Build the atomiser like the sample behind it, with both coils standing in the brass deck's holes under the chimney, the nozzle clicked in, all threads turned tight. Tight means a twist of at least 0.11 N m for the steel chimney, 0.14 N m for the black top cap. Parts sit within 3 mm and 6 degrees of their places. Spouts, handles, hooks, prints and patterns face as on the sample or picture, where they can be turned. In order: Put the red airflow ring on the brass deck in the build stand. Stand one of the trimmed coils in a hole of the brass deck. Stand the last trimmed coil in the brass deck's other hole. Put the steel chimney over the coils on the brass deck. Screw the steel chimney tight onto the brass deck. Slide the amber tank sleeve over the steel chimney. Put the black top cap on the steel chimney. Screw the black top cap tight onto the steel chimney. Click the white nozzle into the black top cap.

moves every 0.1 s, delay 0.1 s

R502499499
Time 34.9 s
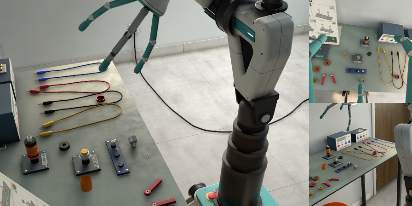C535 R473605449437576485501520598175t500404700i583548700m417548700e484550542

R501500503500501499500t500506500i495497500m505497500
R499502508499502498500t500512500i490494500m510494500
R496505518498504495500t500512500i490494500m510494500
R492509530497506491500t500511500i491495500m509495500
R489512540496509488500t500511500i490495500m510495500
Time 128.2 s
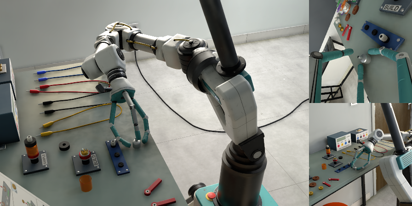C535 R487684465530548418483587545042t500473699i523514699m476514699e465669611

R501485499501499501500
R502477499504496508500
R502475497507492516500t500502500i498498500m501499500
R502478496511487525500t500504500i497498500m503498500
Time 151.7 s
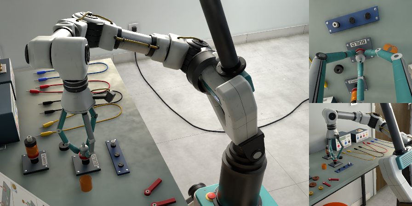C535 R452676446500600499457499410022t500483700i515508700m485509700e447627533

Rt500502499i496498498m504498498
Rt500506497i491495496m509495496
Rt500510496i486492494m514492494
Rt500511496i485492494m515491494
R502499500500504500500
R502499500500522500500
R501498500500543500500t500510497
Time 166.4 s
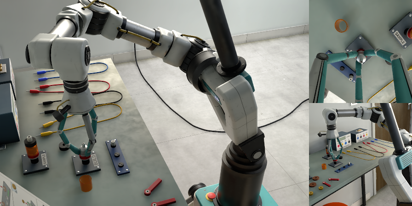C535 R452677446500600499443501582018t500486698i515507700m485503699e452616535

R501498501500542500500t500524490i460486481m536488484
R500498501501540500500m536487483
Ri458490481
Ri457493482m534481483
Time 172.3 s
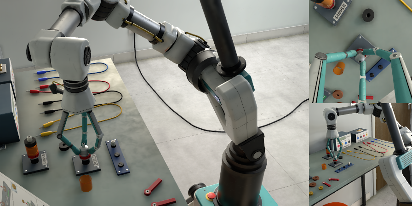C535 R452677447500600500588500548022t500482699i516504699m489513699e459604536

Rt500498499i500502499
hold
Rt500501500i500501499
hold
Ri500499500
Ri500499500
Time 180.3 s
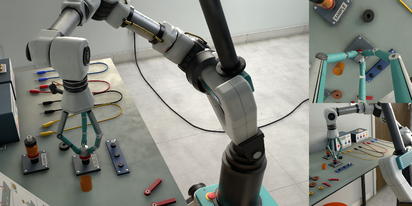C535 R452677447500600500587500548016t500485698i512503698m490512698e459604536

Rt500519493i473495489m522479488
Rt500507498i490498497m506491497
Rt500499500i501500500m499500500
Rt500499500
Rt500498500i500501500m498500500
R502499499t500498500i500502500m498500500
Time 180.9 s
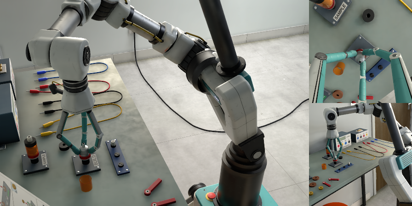C535 R452677447500600500588500548020t500483699i515504699m490514699e459603536

Rt500496500i501503499m496501500
Rt500497500
Rt500500499m498501500
Rt500501500
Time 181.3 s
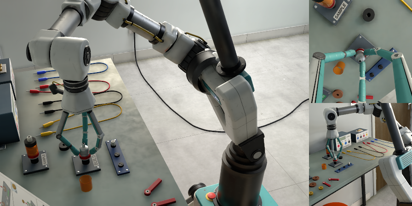C535 R452677447500600500587500548027t500479699i517506698m486514699e459604536

Ri502502500m499500500
Rt500499501i503503501m497498501
Rt500498501i502503501m497497501
Ri501502501m497498501
Ri501502500m498499500
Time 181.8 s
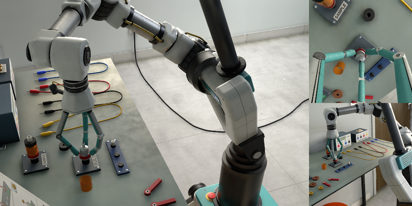C535 R452677447500600500587500549030t500479699i519509699m482513699e459604536

hold
hold
R501497499500492500500t500503499i497499499m503497499
R501496499500486500500t500510497i488494497m512492496
R501497499500486500500t500505500i497498501m504498500
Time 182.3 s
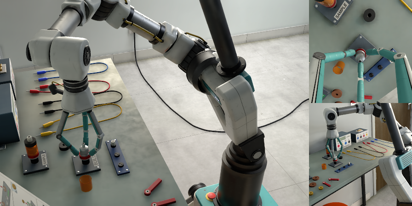C535 R452676447500600500585500552028t500480699i518510698m482510699e459604536

R501498500t500498501i499499501m502499501
Rt500508497i490493496m511494496
Rt500521492i474485488m526485488
Rt500522491i473484487m528484486
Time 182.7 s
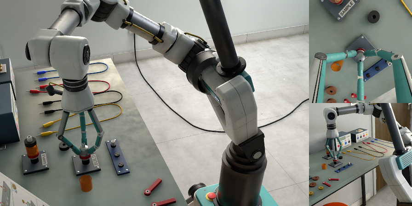C535 R452676446500600500580500560018t500484698i513508698m487507698e458605536

Rt500519493i475485489m526486488
Rt500519493i475484488m527485488
R501498500500503500500t500520493m527485487
R501498500500516500500i474483487m528485486
R501498500500528500500t500521492i473483487m529484486
R502498500500526501500t500523491i470482485m531482484
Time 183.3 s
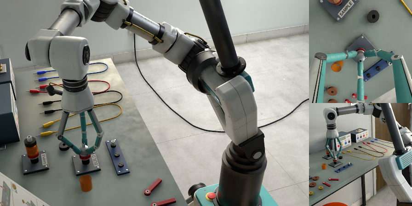C535 R452676446500600500583500556018t500485697i513508698m487508698e458604536

Rt500526489i465481482m533478482
Rt500524491i467485484m530478484
Rt500519493i472489488m524480488
Rt500518494i474491489m521480489
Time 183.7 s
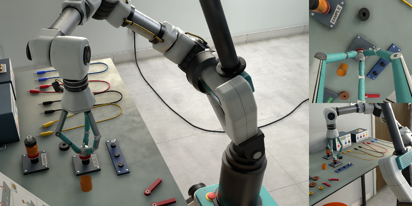C535 R452676446500600500593501536017t500485697i514505698m489510698e459603536

Rt500519493i472490488m523479487
R501498500500504500500t500524490i466487484m529476483
R501498500500512500500t500528488i462485481m533473480
R501498500500515500500t500527489
Ri462486481m532472480
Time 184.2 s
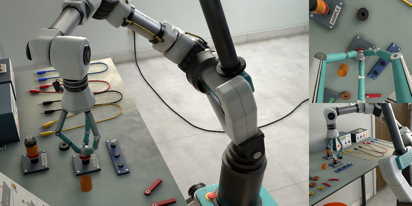C535 R452676447500600500595500532017t500485697i514505698m489510698e459603536

Ri461487481m531470480
hold
R502498499500501500500i461489481m530468480
hold
Ri460490481m529467480
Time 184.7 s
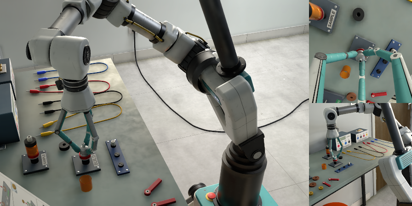C535 R452676447500600500597500523017t500485697i514505698m489511698e460602536

Rt500520493i469492487m525480487
Rt500507498i489497497m508491497
Rt500499500i501500500m499500500
Rt500499500i501501500
R501499500t500499500i501501500m498500500
R501499500t500499500i500501500m498500500
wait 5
R501500499
hold
hold
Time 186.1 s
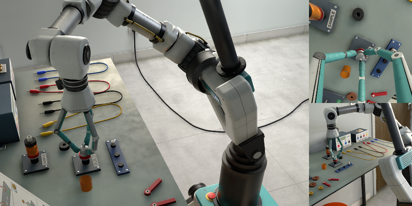C535 R452676447500600500597500523023t500482698i516506698m486512698e460602536

Rt500501500
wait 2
Rt500496500i505504500m495503500
Rt500493501i506506501m493502501
Rt500493501i505506501m492501501
Rt500495501i503504501
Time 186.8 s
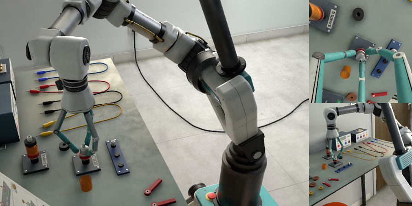C535 R452676446500600500597500523029t500480698i519508698m484514698e460602536

hold
hold
Rm499500500
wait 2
R501493500
R502486500
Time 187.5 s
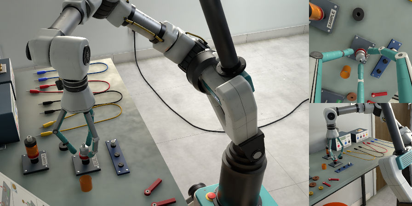C535 R452676446500600500597500523040t500474699i523513700m477514699e460602536

R502475497500497500500
R503469494500492500500e507492492
R503472487500483500500
R504479481500474500500
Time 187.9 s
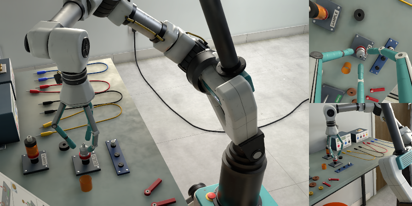C535 R452670446500600500597500526040t500474699i523513700m477514699e461600535

R505489476500467500500
R504496473501463500500
R505499472500462501500
R506501471500461501500
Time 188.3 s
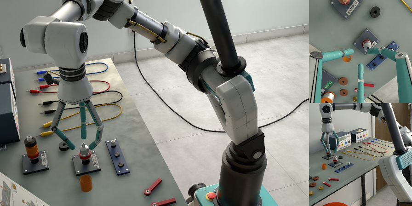C535 R453665439500600500582500557040t500474699i523513700m477514699e462601528

R506505471500461501500
R505510472500462500500
R504519477500468500500
R503527483500475500500
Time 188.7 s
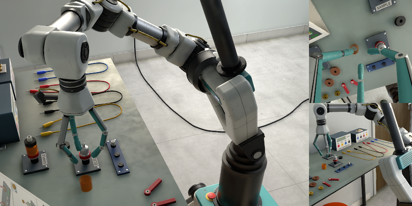C535 R455666429500600500548500588040t500474699i523513700m477514699e462606517

R503528490500485500500e495513492
R502523495e495510497
R502513498
hold
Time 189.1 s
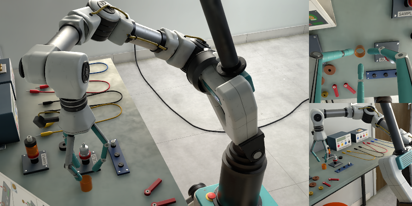C535 R455674425500600500528500596040t500474699i523513700m477514699e461610514

hold
hold
R501504500
R501509499t500501500i499500500m501499500
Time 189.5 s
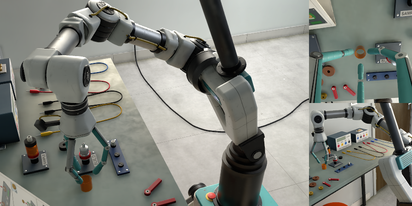C535 R455677425500600500527500596040t500474699i523513700m477514699e460611514

R501514499t500503500i495497499m504497499
R501516499t500501501i499500500m501499500
R501516500t500502500i496498499m504498499
R501514500t500499500i501501500m499501500
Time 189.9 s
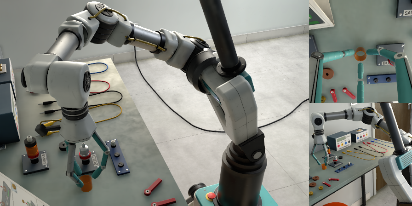C535 R455681424500600500527500596035t500476699i520511699m479512699e459613514

Rm499501501
Rm498501501
hold
Rt500502500i499499500m502498500
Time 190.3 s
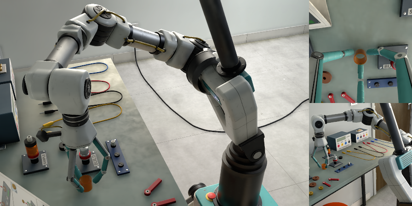C535 R455685425500600500527500596037t500475699i521512699m478513700e458614514

Rt500504500i497498500m504497500
Rt500504500m504497500
Rt500504500i497498500m505498500
Rt500504500i497498500m505498500
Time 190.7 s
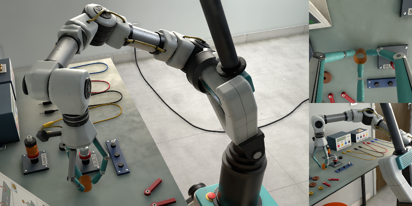C535 R455685425500600500527500596030t500478699i518511699m482510700e458614514

Rt500501500i500500501m501499499
Rt500503499i495497499m505496498
Ri494497498
Rt500505499i493497498m506496499
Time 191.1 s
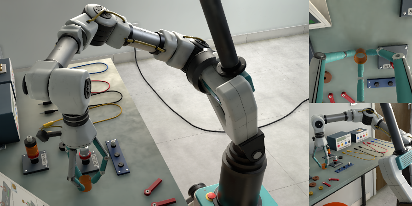C535 R455684425500600500527500596028t500479699i518510700m483510700e458614514

Ri495497498m506496498
hold
hold
R501493499
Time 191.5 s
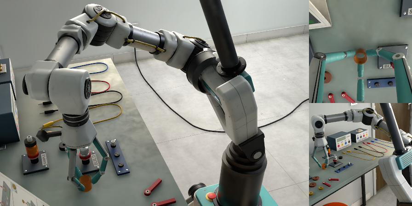C535 R455685425500600500527500596027t500480700i518510699m483510700e458614514

R501486500500499501500
R501475502500497501500
R501468505500492500500
R500466511500483500500
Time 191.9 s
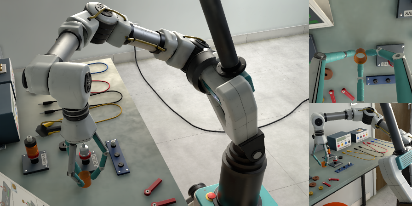C535 R455681425500600500526500597027t500480700i518510699m483510700e459613514

R499468518500472500500
R498472524500465500500
R497476526500461500500
R497479527501460500500e493500522
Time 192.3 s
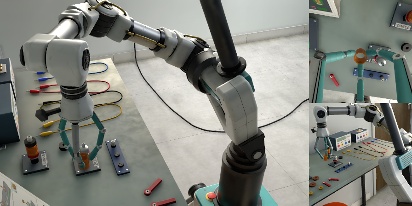C535 R454669431500600500494500600027t500480700i518510699m483510700e459610519

R498480527501459500500e495498522
R498481527501459500500
R498484526501460500500
R497495522500464500500
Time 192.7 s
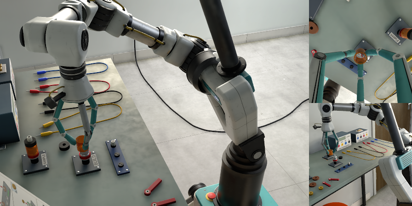C535 R453663439500600500453500588027t500480700i518510699m483510700e457609527

R499506518500471500500
R500515511500482500500
R500517505501491500500
R501512501
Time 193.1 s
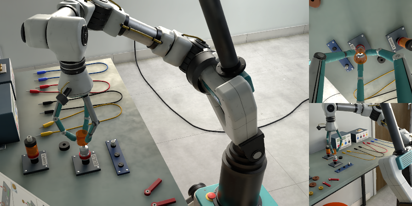C535 R452665447500600499424500565027t500480700i518510699m483510700e454611533

hold
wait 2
R502499499
hold
hold
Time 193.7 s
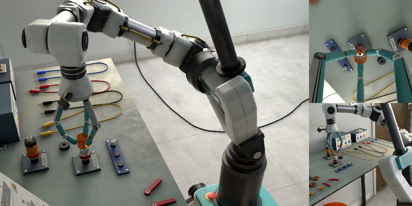C535 R452667447500600500423500564027t500480700i518510699m483510700e453613534

hold
R502503499t500506498i492497498m508496498
R502506498t500511497i486494496m513492496
R502510499t500514495i482491493m518489493
R501511499i483490493
R501512499i484489494m519489493
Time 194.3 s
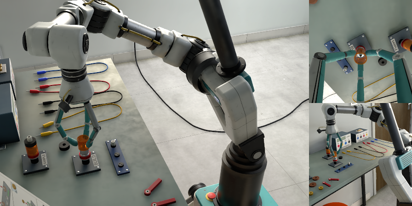C535 R452669446500600500423500564026t500481699i516511699m483510700e453614534

R501512499499500500500t500511497i487491495m516490494
R501511499t500509498i490493497m514492496
R502510500
R502506500i489493496
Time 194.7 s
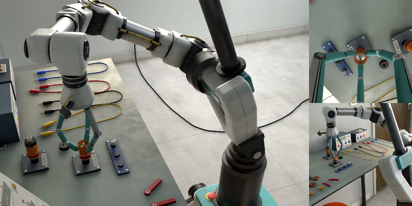C535 R452674446500600500423500564026t500481699i516510699m483510700e451616534

Rm513491495
Rt500510497i486492495m514490495
Rt500512496i484491494m516489494
R501502499t500513496i483490494m517489494
hold
R501501499
R501500499
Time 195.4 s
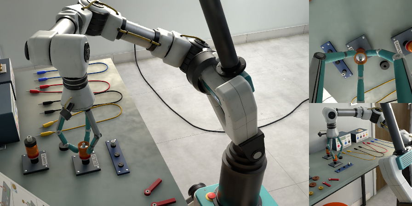C535 R452675446500600499423500564026t500481699i517510699m484510699e451617535

R501499499t500507498i491495497m509494497
Rt500501500i500500501m501500500
Rt500499500i501500500m499500500
Rt500499500i501501500m499501500
Rt500498500i502501500m499501500
Rt500497500i502501500m498501500
Rt500496500i503502500m497502500
Rt500498500m496502500
Rt500498500i502501500
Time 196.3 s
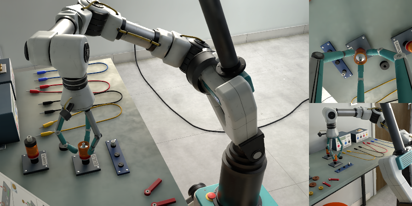C535 R452675446500600499423500564035t500476699i520512699m480512700e451617535

hold
Ri501500500
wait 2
R502492500
R501484500500499500500
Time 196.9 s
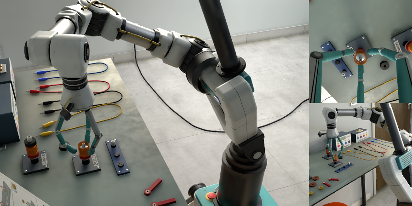C535 R452675446500600499423500564039t500474699i522513699m477514700e451617535

R498475503500494500500e504490501
R493471508501487500500
R485478516501477500500
R478489522500468501500
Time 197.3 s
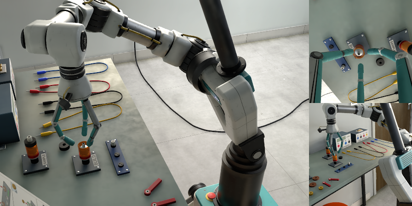C535 R450667448500600500418500557039t500474699i522513699m477514700e453614535

R472500527500461500500
R471504529500459500500
R472510528501459500500
R474516526500461501500
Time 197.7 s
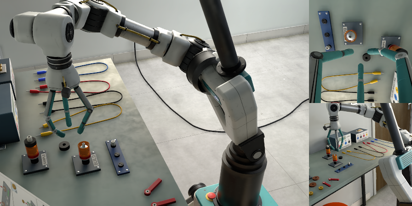C535 R441666457500600499401500516040t500474699i522513699m477514700e450617542

R480527520501469501500e491521520
R486534514500478501500e492520517
R494533507501488500500
R498525502
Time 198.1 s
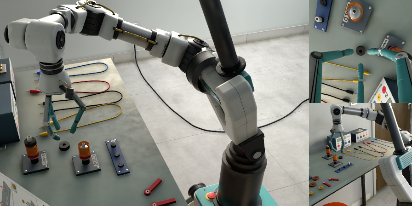C535 R434676464500600499402500481040t500474699i522513699m477514700e447623549

R501515500
hold
hold
hold
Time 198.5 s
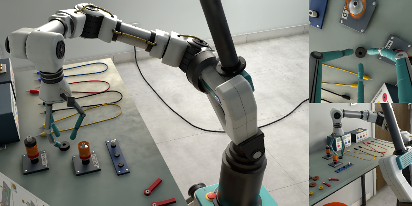C535 R433681464500600500402500479040t500474699i522513699m477514700e446627550

R502503499
R502506499
R502510499
R502512499t500501500i499500500m501499499
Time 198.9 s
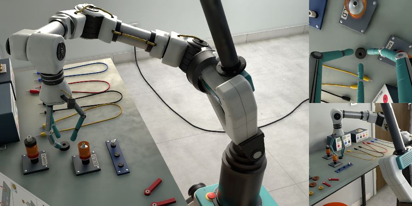C535 R434683464500600500402500479040t500474699i522513699m477514700e446627551

R502512499t500503499i495497499m506496498
R501510499t500501500i499500500m501499500
R501506499t500502500i496498499m504497499
Rt500499501i502501501m498501501
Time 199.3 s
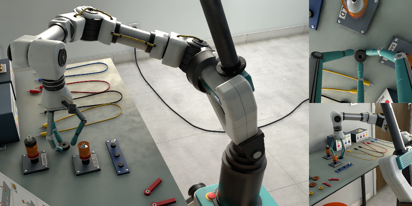C535 R434687464500600500402500479034t500476699i520512699m480512699e445629551

hold
Rt500501501i499499501m501500501
Rt500505500i496497500m504498500
Ri495497500m504497500
Rt500505500i495497500m504497500
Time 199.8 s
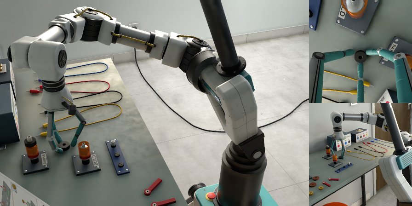C535 R434688464500600500402500479031t500478700i519511700m482511700e445630551

Rt500502499i497499499m502499499
Rt500504499i494497498m506497498
hold
hold
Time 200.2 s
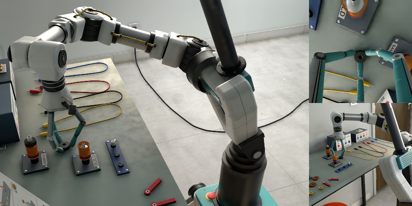C535 R434688464500600500402500479027t500480699i517510700m483510700e445630551

R502492499
R502484499
R504473497500496500500
R507467494500490500500
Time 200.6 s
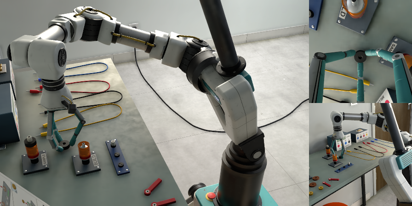C535 R434686464500600500402500479027t500480700i517510700m483510700e445629551

R514465487500479500500
R520467481500469501500
R525470477500462501500
R527473475500459500500e505490474
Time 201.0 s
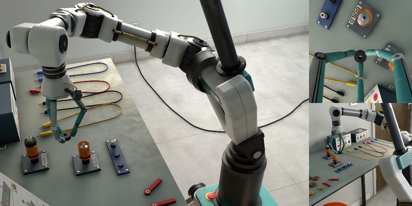C535 R437675461500600500409500460027t500480700i517510700m483510700e447625546

R527474475500459500500e506489472
R527476475500459500500e507489474
R525481477500460500500e505495474
R523489479500464500500e503500476
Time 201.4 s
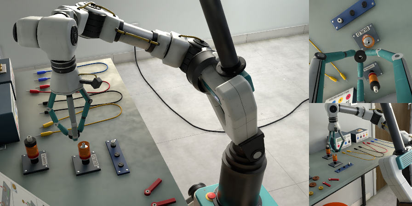C535 R446666452500600500438500422027t500480700i517510700m483510700e449620537

R516501485500475500500e500505486
R509510492e497509494
R504509498e497506498
R502505499500499500500i495496498m506498498e497507499
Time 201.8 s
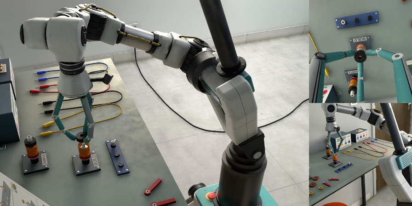C535 R452665447500600500467500406027t500480700i517510700m483510700e450620531

R501501499e499503501
Re499503501
hold
hold
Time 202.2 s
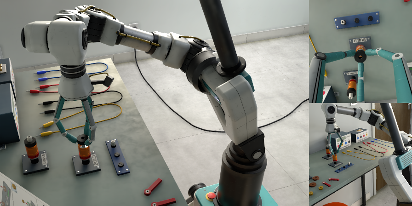C535 R452666447500600500468500405027t500480700i517509700m484510699e450621531

hold
hold
R502502499500499501500t500507498i490495497m508495498
R502506499500498500500t500508497i489495496m509494497
